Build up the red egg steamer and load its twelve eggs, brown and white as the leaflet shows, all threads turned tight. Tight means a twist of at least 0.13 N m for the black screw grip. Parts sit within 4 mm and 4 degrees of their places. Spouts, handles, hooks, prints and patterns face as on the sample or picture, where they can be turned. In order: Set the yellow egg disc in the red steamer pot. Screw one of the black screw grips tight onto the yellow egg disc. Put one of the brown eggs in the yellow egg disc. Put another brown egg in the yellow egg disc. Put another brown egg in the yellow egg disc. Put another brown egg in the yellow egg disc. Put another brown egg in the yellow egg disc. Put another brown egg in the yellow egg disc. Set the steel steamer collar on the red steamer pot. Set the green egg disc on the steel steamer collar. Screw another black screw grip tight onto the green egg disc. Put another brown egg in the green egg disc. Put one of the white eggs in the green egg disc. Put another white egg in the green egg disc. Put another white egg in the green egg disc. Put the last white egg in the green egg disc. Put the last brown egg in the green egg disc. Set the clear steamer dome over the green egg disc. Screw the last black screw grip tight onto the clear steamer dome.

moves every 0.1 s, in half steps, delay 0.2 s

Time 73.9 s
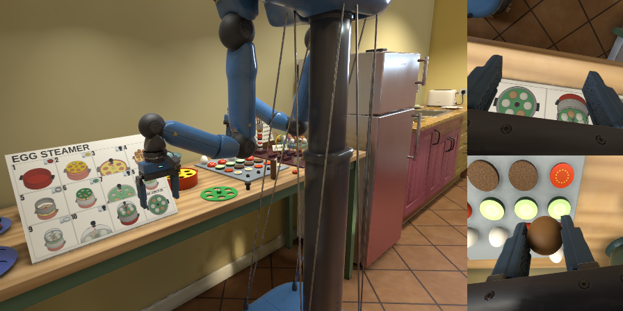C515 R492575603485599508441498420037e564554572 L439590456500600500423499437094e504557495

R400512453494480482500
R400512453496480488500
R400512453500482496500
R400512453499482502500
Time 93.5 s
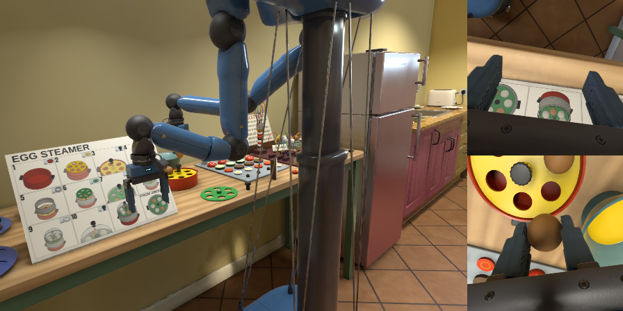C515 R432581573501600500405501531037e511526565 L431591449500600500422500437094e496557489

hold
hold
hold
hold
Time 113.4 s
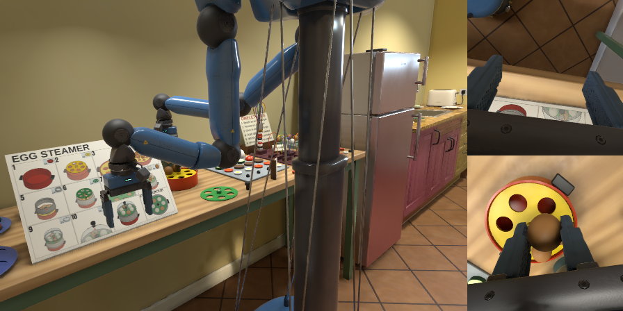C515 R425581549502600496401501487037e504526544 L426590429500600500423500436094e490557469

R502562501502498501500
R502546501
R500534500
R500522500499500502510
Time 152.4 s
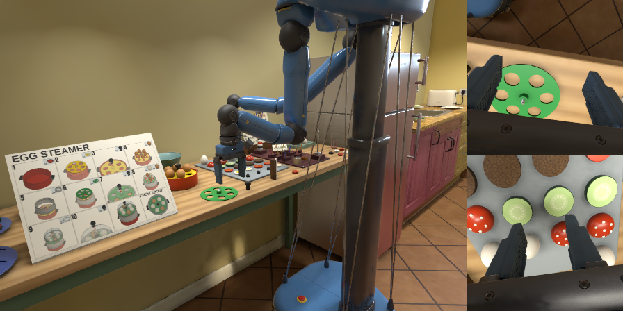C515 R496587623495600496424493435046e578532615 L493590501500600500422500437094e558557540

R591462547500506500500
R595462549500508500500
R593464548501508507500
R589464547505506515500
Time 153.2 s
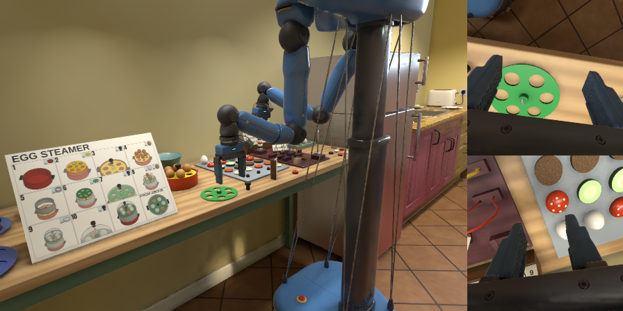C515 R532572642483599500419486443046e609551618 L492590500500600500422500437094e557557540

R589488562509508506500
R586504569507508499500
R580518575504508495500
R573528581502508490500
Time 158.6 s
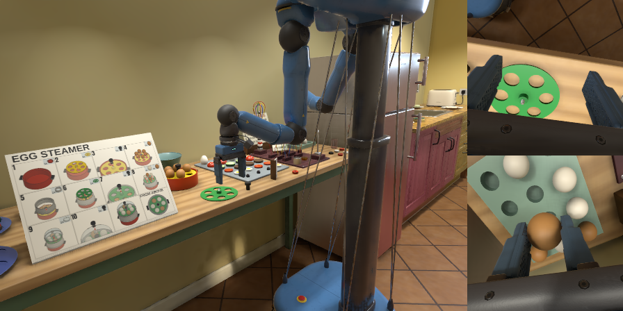C515 R596580728495600499409495459037e624542654 L492590500500600500422500437094e558557540

R466460407519510516500
R459458410517510517500
R452458412512512518500
R444458413508510518500
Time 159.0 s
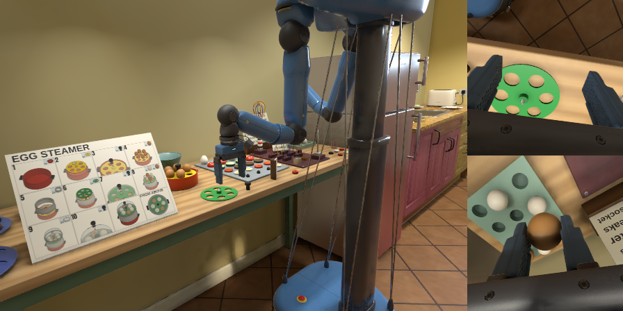C515 R590571707487598513406492467037e627552633 L492590500500600500422500437094e558557540

R441456416505508519500
R439456415502510522500
R440456413499510523500
R440456413497508523500
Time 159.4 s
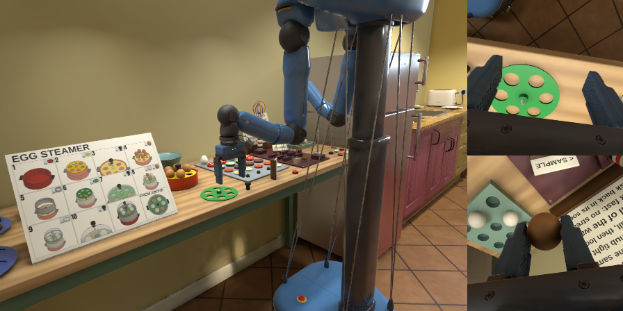C515 R577560685475594524405481474037e630555621 L492590500500600500422500437094e558557540

R436458412493508523500
R429470413488508519500
R423488417484506513500
R418508424478508506500
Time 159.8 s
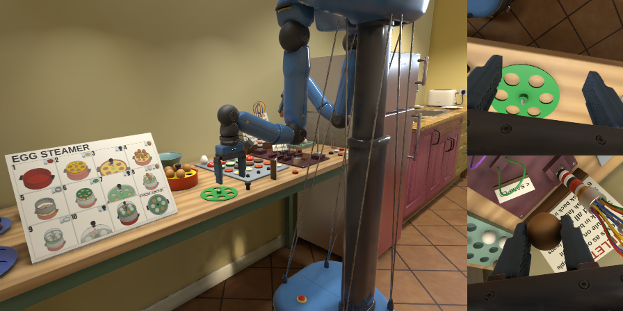C515 R564551666461589525408465482037e630556615 L492590500500600500422500437094e558557540

R414526431477508497500
R411536436478508491500
R411538443479510487500
R409538448483510484500
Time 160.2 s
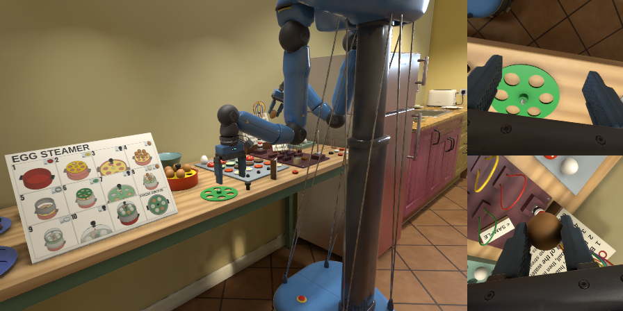C515 R550551651458589517409459492037e623555615 L492590500500600500422500437094e558557540

R405538451484510481500
R407538454486510477500
R407536458489510474500
R406536460492512473500
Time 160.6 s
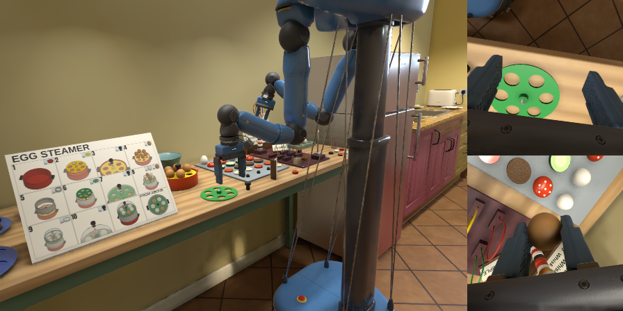C515 R528561637472596505404472505037e607550616 L492590500500600500422499437094e558557540

R407538458493512475500
R414548461494510487500
R425556466499510497500
R453552479
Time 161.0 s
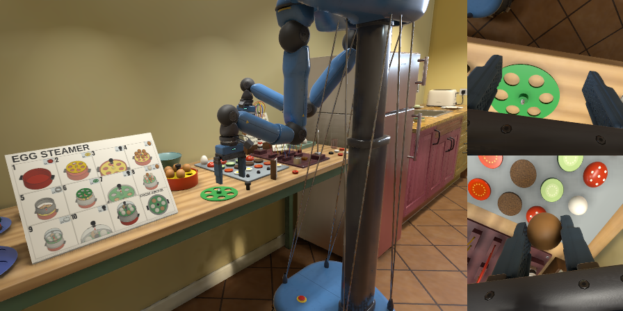C515 R507569628493600500401493515037e586538616 L492590500500600500422500437094e558557540

R478540489
R493522497
hold
R500500500
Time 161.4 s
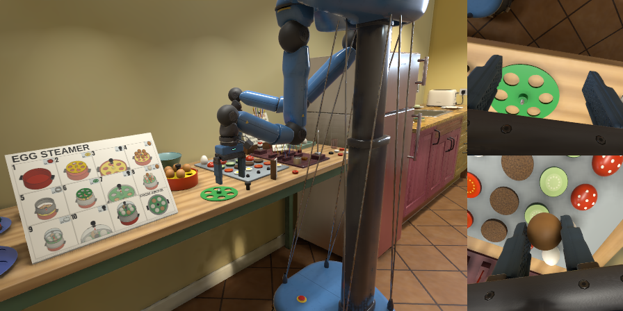C515 R496580623494600500402494519037e579533614 L492590500500600500422500437094e558557540

hold
hold
B499503500
B498508500
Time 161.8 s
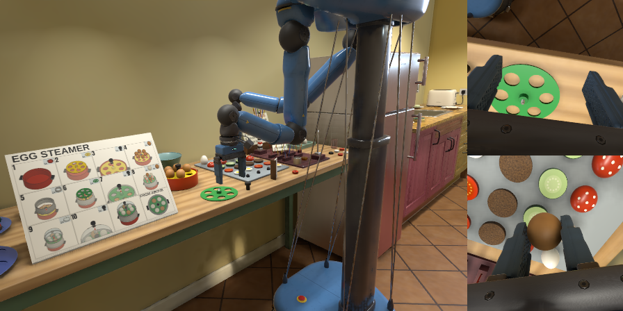C515 R496581623494600500402494519037e579533614 L492590500500600500422500437094e558557540

B497514500
B496520500
B495525500
B494529499
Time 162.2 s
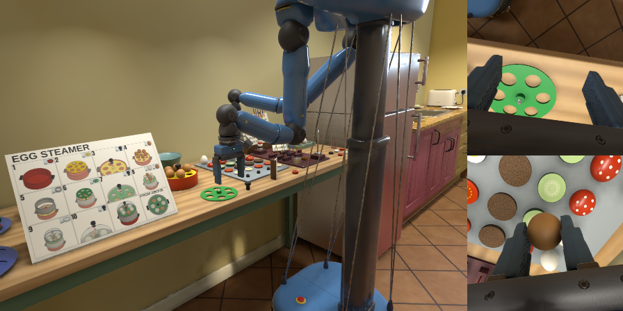C515 R495581622494600499402494519037e577533612 L491590499499600500422499437094e556557537

B493533499
B492537500
B491539500
B490541499
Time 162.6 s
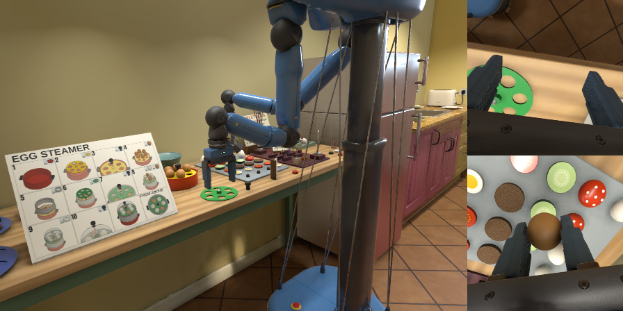C515 R487581612494600500402494519037e569533601 L483590489500600500422500437094e547557527

B490544499
B491545500
B491545500
B490544499
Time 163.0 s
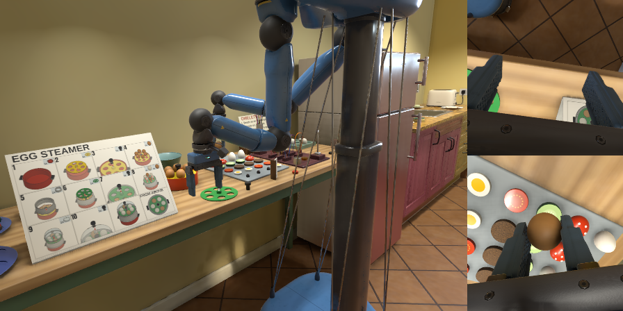C515 R476581598494600500402494519037e557533586 L472590475500600500422499437094e535557512

B490544499
B491542499
B492539500
B492535500
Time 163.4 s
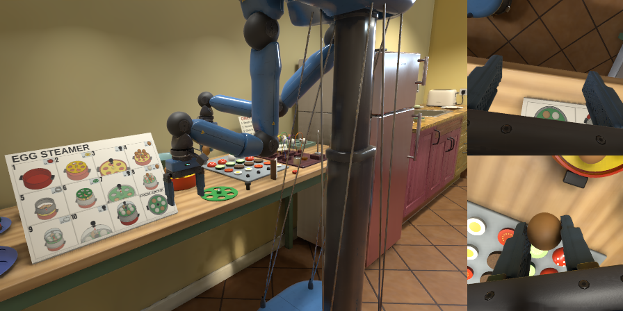C515 R461581580494600500402494520037e544533570 L457590457500600500422500438094e522557496

B493532500
B494528499
B495523499
B496518500
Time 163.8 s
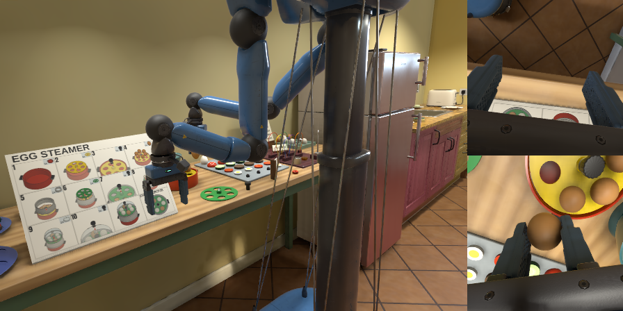C515 R451581567494600500402494520037e534533558 L446591444500600500422500438094e512557483

B497512500
B498507500
hold
hold
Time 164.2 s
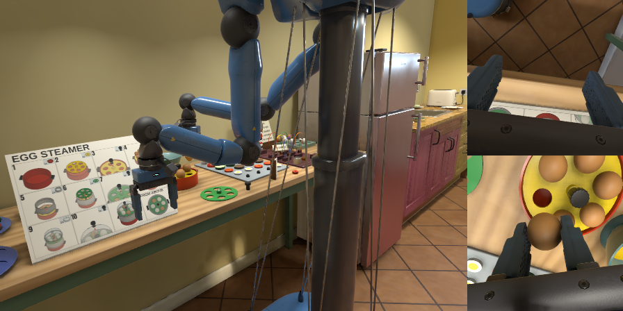C515 R446581560494600500402494520037e528533551 L441591438500600500422500438094e506557476

hold
hold
hold
hold
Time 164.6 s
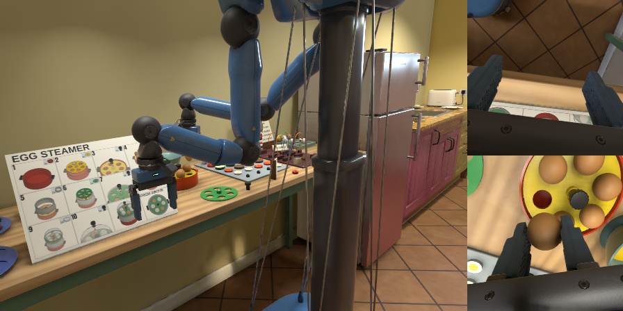C515 R446581560494600500402494520037e528533550 L441590437500600500422500438094e506557476

R497510490500498500500
R495524485
R495542490500496500500
R499558497500496500500
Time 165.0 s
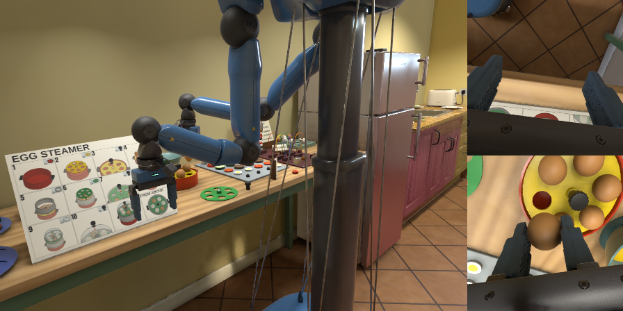C515 R445581560494600500402494520037e528533550 L441590437500600500422500438094e506557476

R500560500
R500552500
R500536500
R502524501500498500510
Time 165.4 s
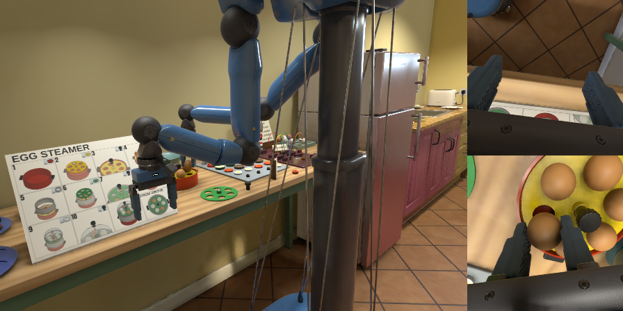C515 R445594558494600499402495517037e527532549 L441590437500600500422500438094e506557476

R502512501500498500504
hold
hold
hold
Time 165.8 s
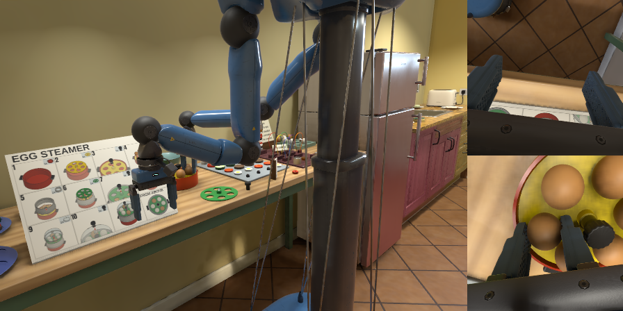C515 R445599558494600499401494516037e527532550 L441590437500600500422500438094e506557476

hold
hold
hold
R498496499502500507500
R496488500502500512500
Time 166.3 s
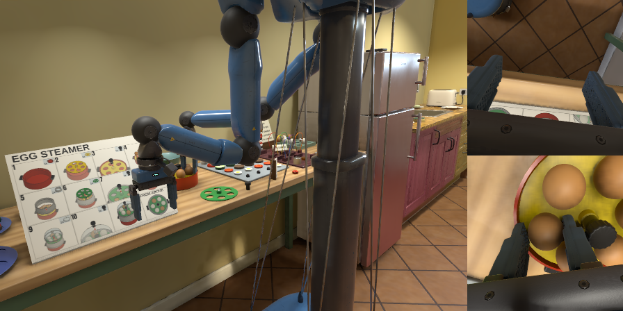C515 R445600558494600499401495516041e527532550 L441590437500600500422500438094e506557476

R499476502500500504500
R507462505500500496500
R521450519499498491500
R532448534501496487500
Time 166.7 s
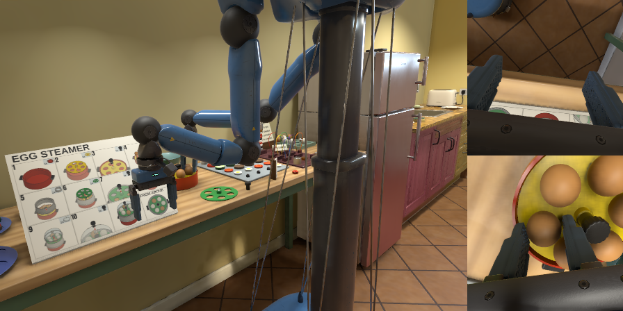C515 R444597558490600500402490516041e530534549 L441590437500600500422500438094e506557476

R530468533501498487500
R523490524499498491500
R513500511500498496500
hold
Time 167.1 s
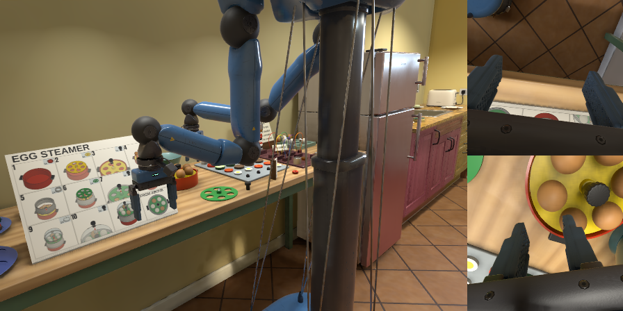C515 R450587564498600500401498515041e530534552 L441590437500600500422500438094e506557476

R500500500
hold
hold
hold
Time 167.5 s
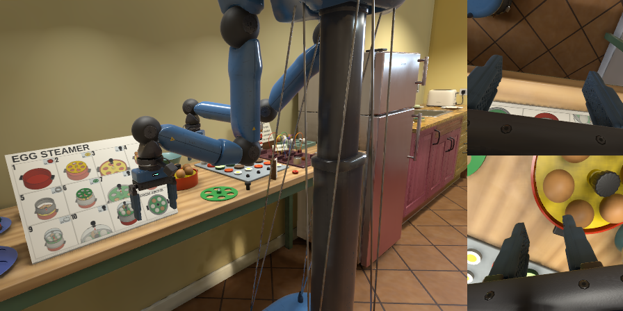C515 R452587565500600500401500514041e530535552 L441590437500600500422500438094e506557476

R499500502
R501500503
hold
hold
hold
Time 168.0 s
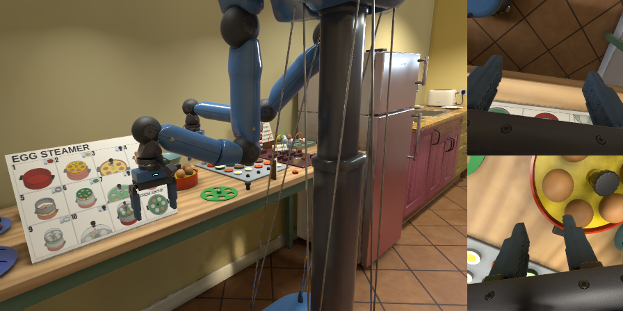C515 R451588565500600500401500514041e530534553 L441590437500600500422500438094e506557476

B502503500
B509513502
R497500501 B518526504
B525537505
B528542505
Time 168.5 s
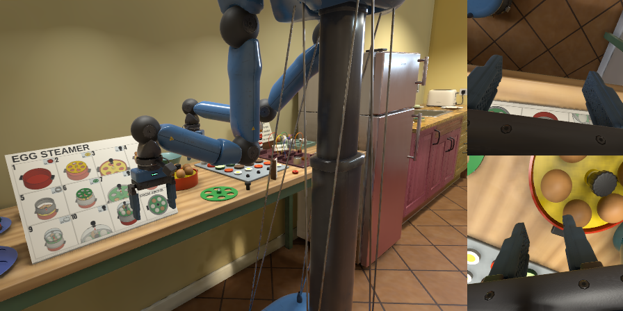C515 R450587565499600500401499514041e528535552 L439590437499600500422499438094e504557476

B527541505
B522534504
B513521502
hold
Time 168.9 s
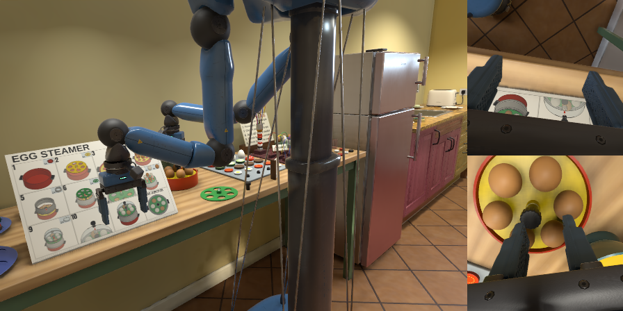C515 R425588562500600500401500512041e506534550 L417591433500600500423500436094e483557473

hold
hold
hold
hold
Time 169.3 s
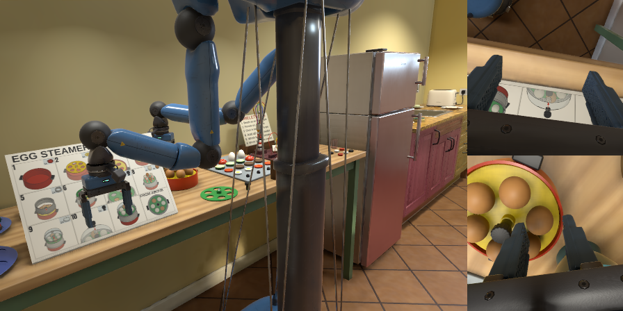C515 R419588560500600500401500512041e499534549 L412591431500600500423500436094e476557472

hold
hold
hold
hold
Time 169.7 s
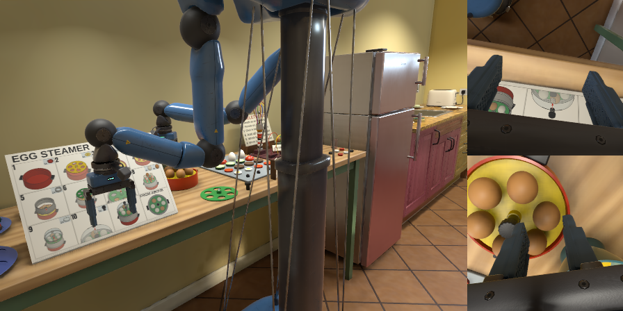C515 R420588560500600500401500512041e500534549 L412590432500600500423500436094e477557472

hold
R504514506492502499500
R501532509486502496500
R500540506489500495500
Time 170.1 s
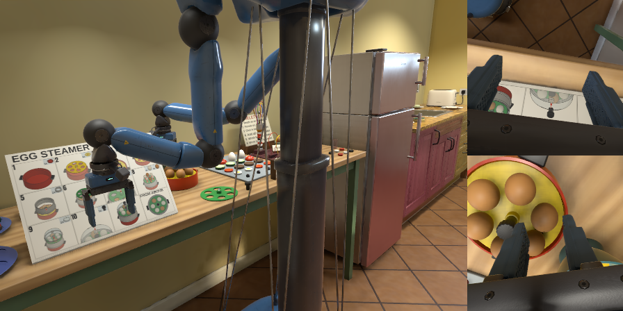C515 R421587560500600500401500512041e499534549 L413590432499600500423499436094e477557472

R501542503494500498500
R503534499
R503524497
R503512499
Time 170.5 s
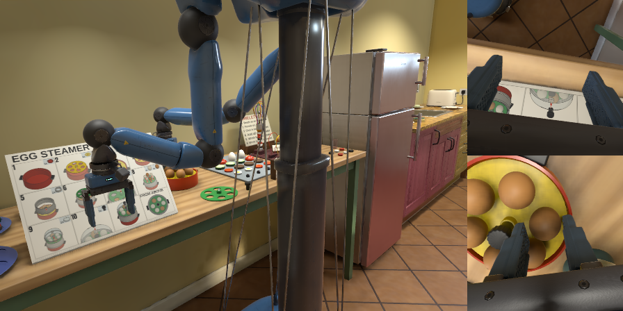C515 R421596562502600492401503513041e498533552 L412591432500600500423500436094e477557472

hold
hold
R500500500500500500492
hold
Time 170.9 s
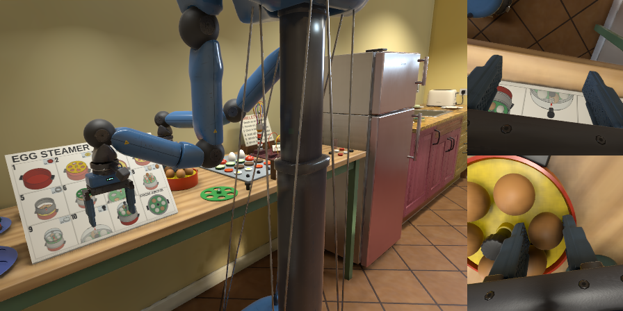C515 R421599562502600492401503513041e498533552 L412590432500600500423500436094e477557472

hold
hold
hold
hold
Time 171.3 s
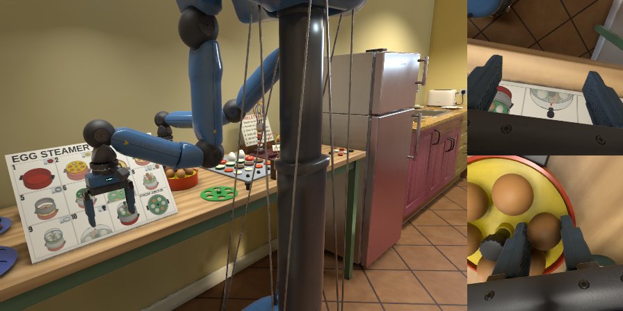C515 R421599562502600492401503513037e498533552 L412590432500600500423500436094e477557472

hold
hold
R497500497
hold
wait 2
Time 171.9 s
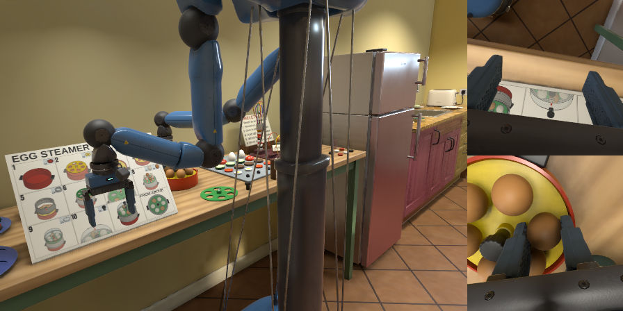C515 R421599561502600492401503513037e498533552 L412590432500600500423500436094e477557472

R500496500
R500494500501502498500
R500496500509510495500
R498498499515516491500
R498502499512512492500
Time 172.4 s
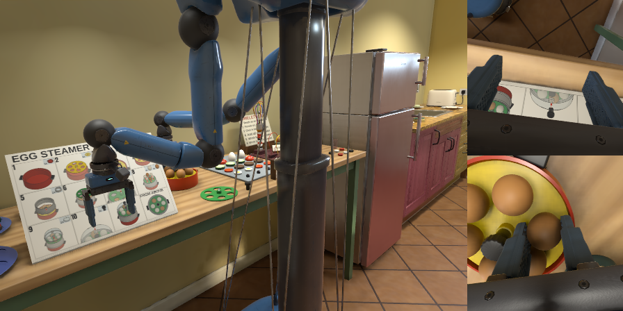C515 R421599561503600492401504513037e498533552 L412590432500600500423500436094e477557472

R498504499505504498510
R500504500500500500505
hold
hold
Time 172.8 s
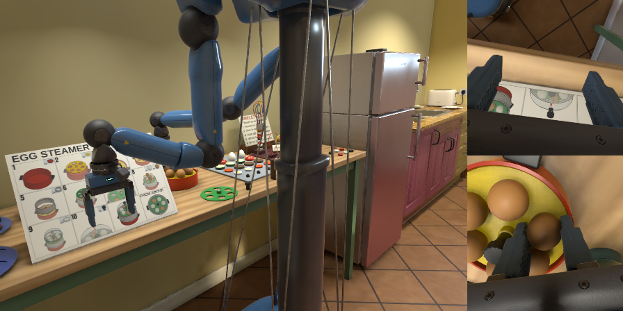C515 R420599561507600500403507522037e495530550 L412590432500600500423500436094e477557472

hold
hold
R500494500 L490486502498498506460
R500488500 L475468507494494510460
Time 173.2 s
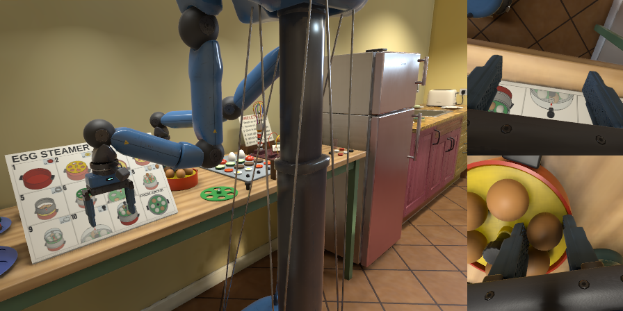C515 R420599561507600500403507521042e495530550 L412590432500600500423500436094e477557472

R500478500 L458444517492492518460
R502464501500498500500 L442424524492488525500
R507438503500494500500 L434414529492486529460
R514418508500492500500 L432414532494486530460
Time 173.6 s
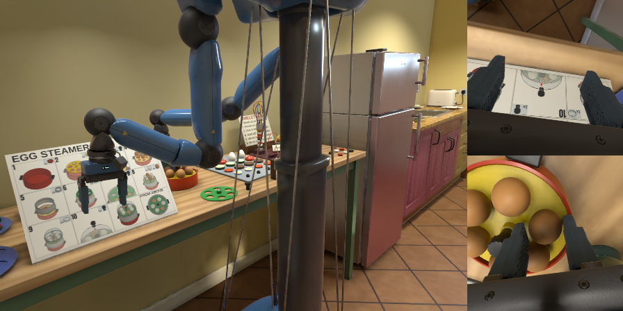C515 R420595561507600500402507521042e495530550 L405581434489599495427488433081e476557471

R536422522499490502500 L432416539498488530500
R561440534501488503500 L432418543502488531500
R579464544502490510500 L433420550505488530500
R586482549504492517500 L434422555508490527500
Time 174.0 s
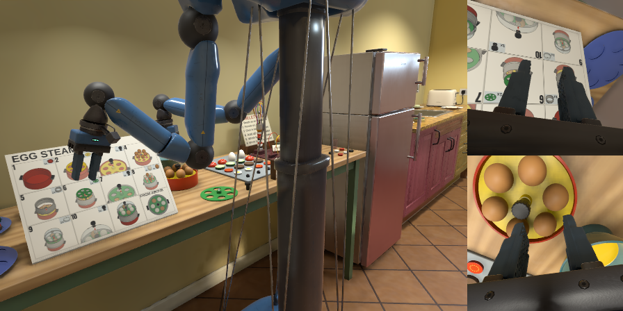C515 R426579565505600500401505514042e499534551 L390562442468594489439471426034e469557469

R589490552507490518500 L434422555511490526500
R589490552508490516500 L433424556513490525500
R589492551509492515500 L431430560517490522500
R589492551510492513500 L430440564519490517500
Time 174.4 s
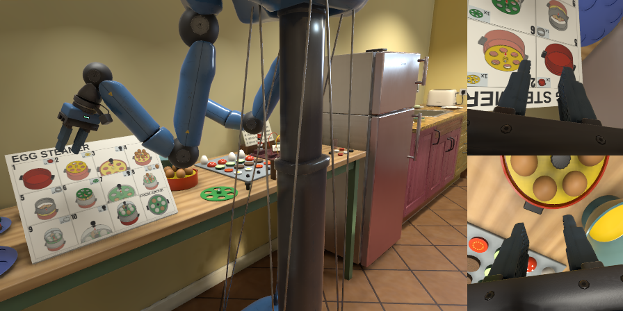C515 R445575575492600504401492507042e517546552 L375544454450586491453464419034e457555468

R590492553510492508500 L429458572520492509500
R590492553509490504500 L430476579522492500500
R590492553510490502500 L434500585519490491500
R592492554511492500500 L438522587519490482500
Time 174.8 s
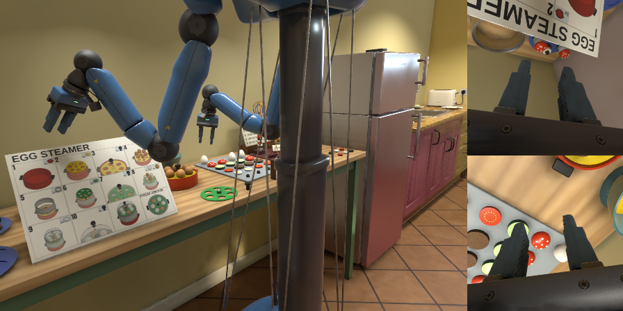C515 R465572587483598510401483499042e536553551 L359533470442582499463472411034e442550470

R592490554511492500500 L443540584515490474500
R592490554512492498500 L449550581512490470500
R593490552510492496500 L452552579508490466500
R591492551510492496500 L454552578504490465500
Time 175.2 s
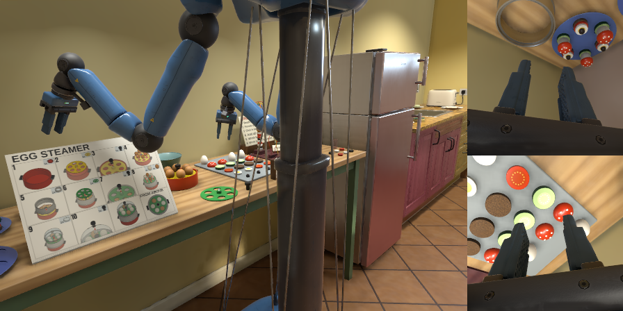C515 R485570598481597516402482491042e549556548 L345539489456590505468490406034e429543477

R582492547509494495500 L461550573498490462500
R571492543509494493500 L469548563495490461500
R561494536509494495500 L477550564496490464500
R545496527506496496500 L488560571496488472500
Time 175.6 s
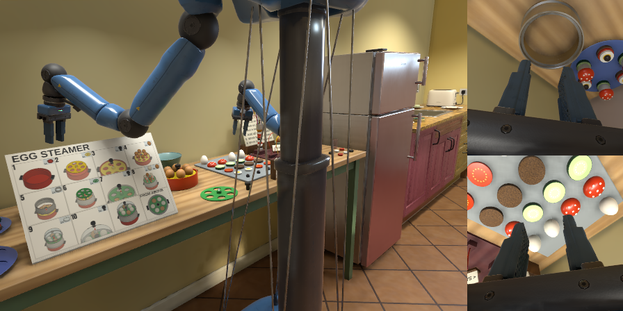C515 R502568608482596521402485485042e555557545 L337548504478597504473498404034e416533486

R530498517 L499570575496486483500
L510576574499486493500
R504500502501500498500 L522580572501486498500
L534582569502486501500
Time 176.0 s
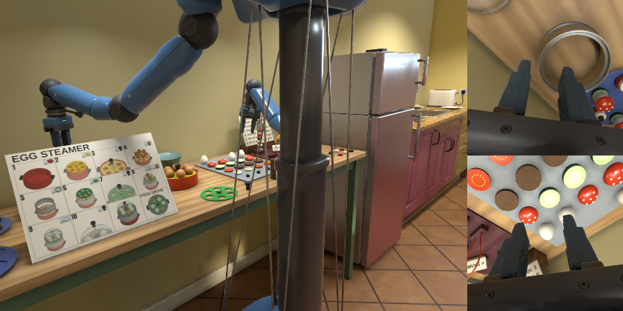C515 R512567614484596525403488481042e557557544 L333561520500600500483500401034e407521495

L540580565502486501500
L539578562500486500500
L533566555500488500500
L525548539502492501500
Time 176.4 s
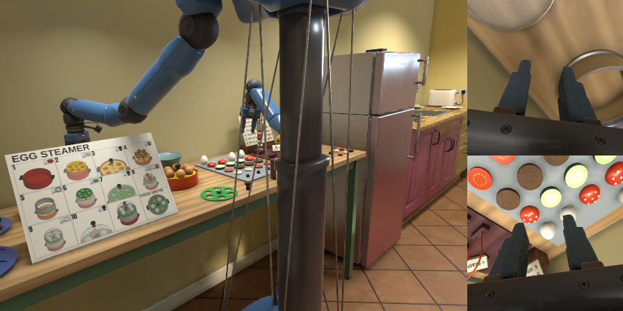C515 R513567614484596525402489481042e557557544 L340579536501600500494500400034e412523502

L514528523
L505510509
L502500501500500500500
hold
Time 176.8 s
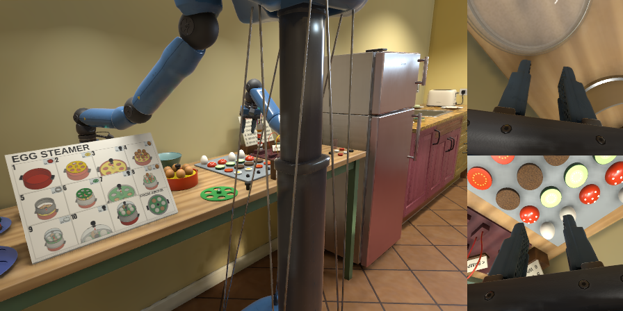C515 R513567614484596525402489481042e557557544 L345591545500600500500500400034e415524506

hold
hold
hold
L498498499
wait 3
